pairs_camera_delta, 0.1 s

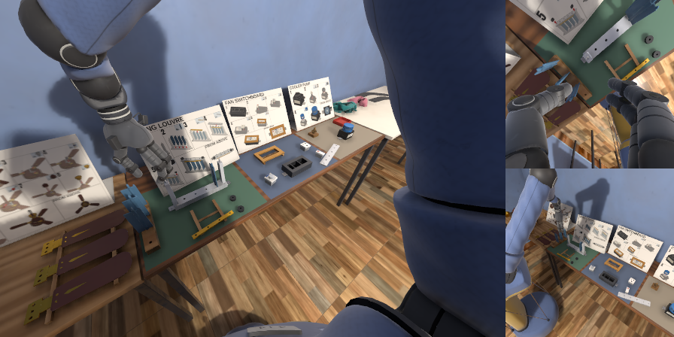R -317 15 517, 0 75 67, 99 10 -12, 62, tips 0 -43 177, 15 41 178, -15 42 178. Base. Camera 589, 0 -75 -66

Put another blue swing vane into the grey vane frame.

position x=-31 y=+26 z=-22 rotation rx=-0.6 ry=-7.5 rz=-5.9 grip=+1 thumb thumb_x=+0 thumb_y=+0 thumb_z=+0 index index_x=+0 index_y=+0 index_z=+0 middle middle_x=+0 middle_y=+0 middle_z=+0 | base forward=+0 left=+0 turn_left=+0.0
